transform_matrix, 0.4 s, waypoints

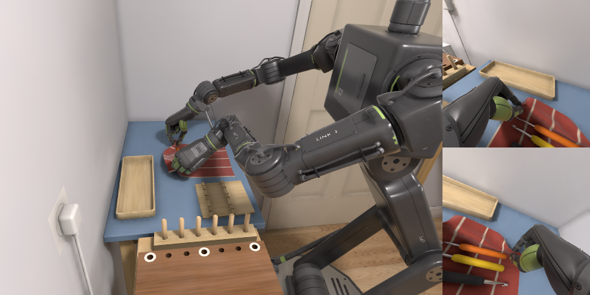R 565 -265 25, 2 15 -99, 100 -5 1, 0, tips 16 39 123, 17 53 124, 7 45 63, -10 43 56, -22 42 51. L 541 -99 38, 49 -38 -79, -61 -79 0, 0, tips 15 -38 125, 16 -52 126, 6 -45 63, -10 -43 56, -22 -42 51. Base. Camera 423 676 565, -3 -86 -50, -100 -1 7
right matrix: 0.048 0.999 0.022 0.565 0.988 -0.051 0.149 -0.265 0.150 0.014 -0.989 0.025; gripper: 0.000; thumb: 0.016 0.039 0.123; index: 0.017 0.053 0.124; middle: 0.007 0.045 0.063; ring: -0.010 0.043 0.056; little: -0.022 0.042 0.051
left matrix: 0.620 -0.611 0.492 0.541 -0.482 -0.792 -0.376 -0.099 0.619 -0.004 -0.785 0.038; gripper: 0.000; thumb: 0.015 -0.038 0.125; index: 0.016 -0.052 0.126; middle: 0.006 -0.045 0.063; ring: -0.010 -0.043 0.056; little: -0.022 -0.042 0.051
base: 0.000 0.000 0.000

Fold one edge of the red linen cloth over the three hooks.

right matrix: 0.184 0.979 0.088 0.567 0.899 -0.203 0.389 -0.266 0.399 0.007 -0.917 0.035; thumb: 0.016 0.046 0.121; index: 0.018 0.048 0.122; ring: -0.010 0.042 0.056
left matrix: 0.620 -0.611 0.492 0.540 -0.482 -0.792 -0.376 -0.099 0.619 -0.004 -0.785 0.037; thumb: 0.016 -0.054 0.120; index: 0.018 -0.039 0.121; middle: 0.007 -0.045 0.063; ring: -0.011 -0.043 0.056; little: -0.021 -0.041 0.052
base: 0.001 0.001 -0.001
